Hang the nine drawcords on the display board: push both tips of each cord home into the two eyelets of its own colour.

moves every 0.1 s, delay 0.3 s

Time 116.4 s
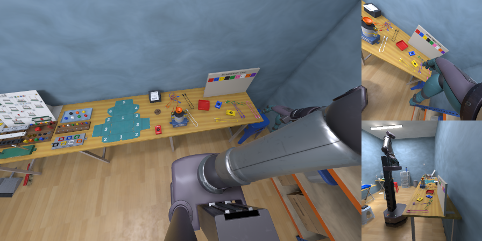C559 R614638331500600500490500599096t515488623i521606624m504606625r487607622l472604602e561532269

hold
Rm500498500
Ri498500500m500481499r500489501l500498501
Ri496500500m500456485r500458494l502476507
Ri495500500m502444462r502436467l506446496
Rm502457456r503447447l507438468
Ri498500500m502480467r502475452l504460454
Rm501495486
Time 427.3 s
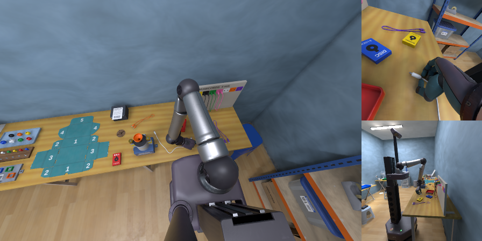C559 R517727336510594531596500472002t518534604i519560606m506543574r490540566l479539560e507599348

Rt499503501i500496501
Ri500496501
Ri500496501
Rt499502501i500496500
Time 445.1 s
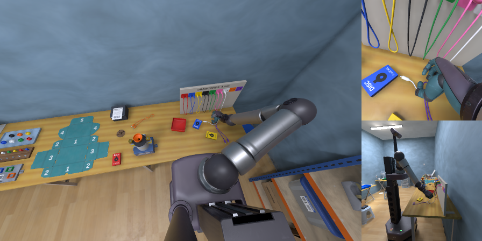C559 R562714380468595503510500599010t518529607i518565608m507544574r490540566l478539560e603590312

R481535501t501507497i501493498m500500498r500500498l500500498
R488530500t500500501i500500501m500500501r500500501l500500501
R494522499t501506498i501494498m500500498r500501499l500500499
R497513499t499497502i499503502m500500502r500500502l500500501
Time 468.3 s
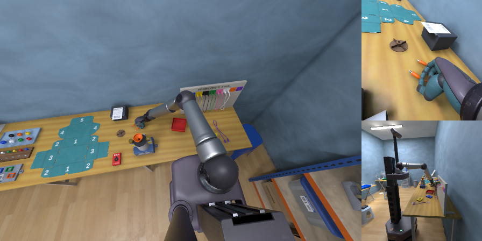C559 R412727368482594473416500554000t518538605i519551607m506545562r490543556l478542551e505617349

hold
hold
R501496500t502518489i504484489m500500501
R500490500t504526480i506477480r500500501
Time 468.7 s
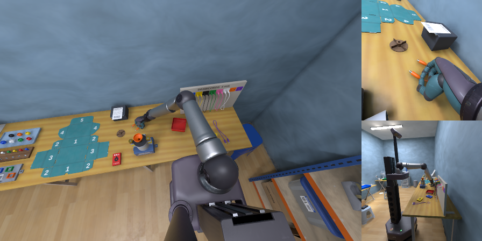C559 R412727368482594473416500554000t518538605i519551607m506545562r490543556l478542551e505617349

R499479500t504528477i506475477
R498467500500501500500t504527479i506477479r499500500
R497453500500505499500t503523483i505479483m500500499r500500499
R496441502499510497500t503520487i504482487m500501498r500501498l500501499
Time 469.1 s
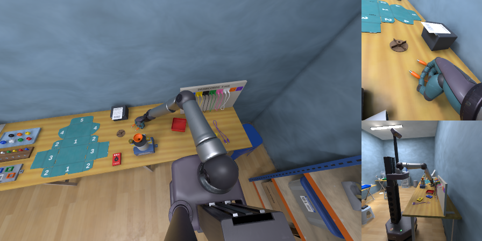C559 R412726368482595472416500554000t518539606i519550607m506545563r490543556l478542551e505615349

R495431502498514496500t502516490i503485490r500501498
R494427502498516496500t502515491i503486490l500500499
R494425502498517496500t502519488i504483487l500499500
R494424502498517496500t503522485i505481484m500499501r500499501
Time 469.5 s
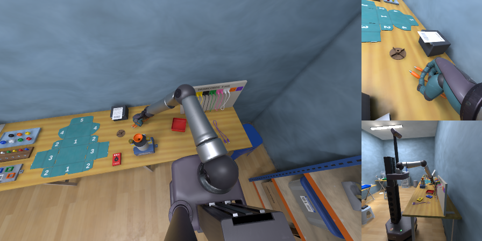C559 R410712368482595473419501559000t518539606i519551608m506545562r490544555l478543550e501597345

R494424502497517496500t503524482i505478481l501499501
R494424502497517496500t504526479i506476478e472441440
R494424501497517497500t505528476i507475476e474450439
R494424501497517497500t505529475i507474474e478457439
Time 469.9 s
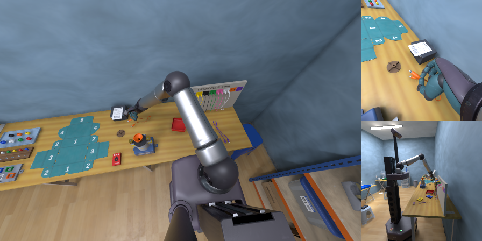C559 R408689369481595474431506572000t518539606i519551608m506545562r490543555l477542550e492573331

R494424501497517497500e482465443
R494424501497517497500t505528477i507475476e486472449
R494424502497517497500
R495424501497517497500t505529475i507473474
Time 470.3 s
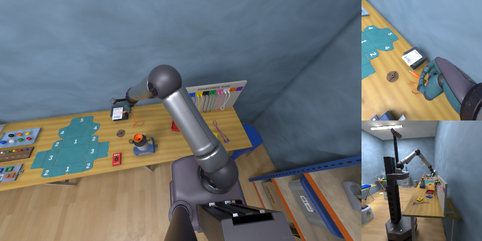C559 R406665370480595474446511584000t518540606i519551607m506545562r490543556l478542550e485558313

R497425502496517497500t505528477i507474476
R500425501496517497500t504524481i506477480m500501499r500501499l500501499
R509427502496517498500t503521485i505480484m500501498r500501498
R519430502496517498500t502517488i504483487
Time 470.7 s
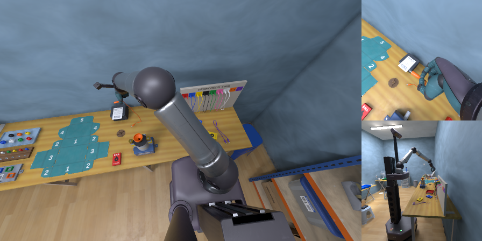C559 R404642371478594475463516592000t518541606i519551608m506545562r490543556l478542550e483551299

R535438503496517498500t502515490i503485489m501500500r500500499
R548448504496517498500m500500501r500500501l500500501
R561462504495517499500
R569475503495517499500t502517488i504483487m500500501
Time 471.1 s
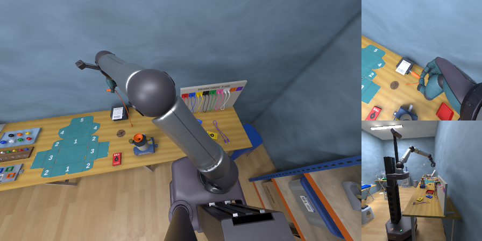C559 R407619372476594475482521596000t518540607i519551608m506546560r490544554l478542549e486546293

R573486503495517499500
R575493503496517499500
R576498503496517499500t502516490i504485489
R576499503495517500500t502519487i504482486
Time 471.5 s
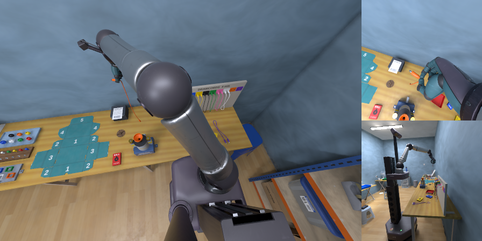C559 R425607374472593475500526597000t518539607i519551608m507546562r490544556l477543550e496538288

R576500503495516500500t502516490i504485489
R576499503495516500500t502518489i504484488
R576499503495517500500t502516490i504485489e523491489
R576499502496517500500
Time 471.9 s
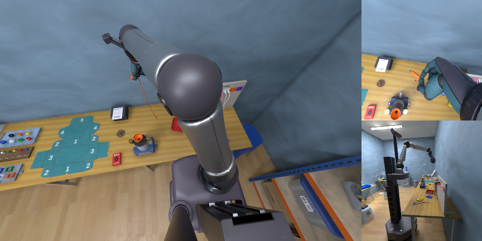C559 R448606375468592477518530594000t518539607i519551608m507546562r490544556l477543550e506533283

R576500502496517500500
R576500502496517501500t502518488i504484487r500499500
R576499503495517501500t502516490i504485489
R576499503495517501500
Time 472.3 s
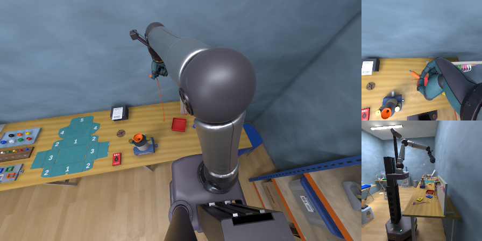C559 R471606376463590478535535587000t518539607i519551608m507546562r490544556l477543550e513530280

R576499503496517501500
R576500502496517502500
R577499503496517502500
R577499503496517502500
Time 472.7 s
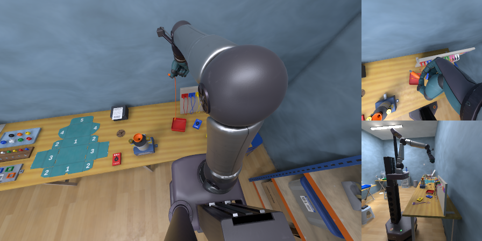C559 R494606378458589481550540577000t518539607i519551608m507546562r490543556l477542550e519529279

R576500503496517502500
R576502503497517502500e499503517
R575506502497517503500
R574511502497517503500
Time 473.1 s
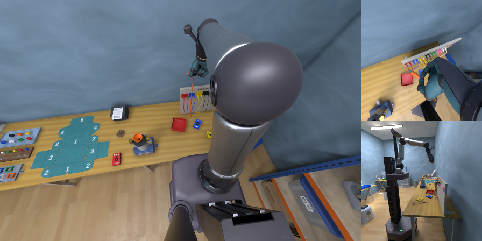C559 R521606379452587486563545563000t518539607i519551608m507546562r490543556l477542550e521529281

R572520501497517503500
R568529500497517503500
R559541499497517503500
R549552498497517503500
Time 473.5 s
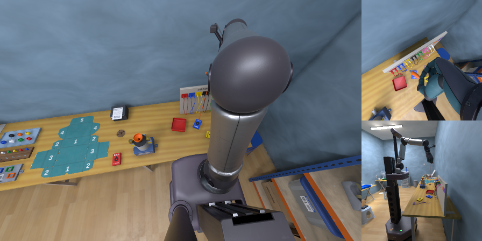C559 R541608381448585492571549551000t518539607i519551608m507546562r490543556l477542550e521531288

R540560497498517503500
R535565495498517504500t502518488i504484487
R536565493498517504500t503521486i505481485e509522543
R538564491498516504500t503523483i505479482e513524544
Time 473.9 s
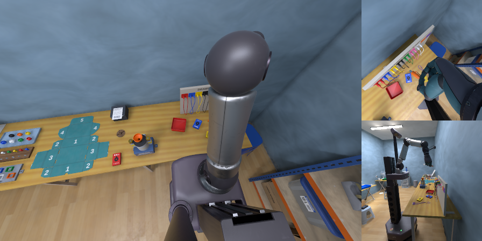C559 R560624381443583500578553533000t518539607i519551608m507546562r490543556l477542550e522535301

R543560490499514503500t504526480i506477479
R547556489499510502500t505528477i507475476
R552552488500506501500t505530474i507473473
R555548487500503500500
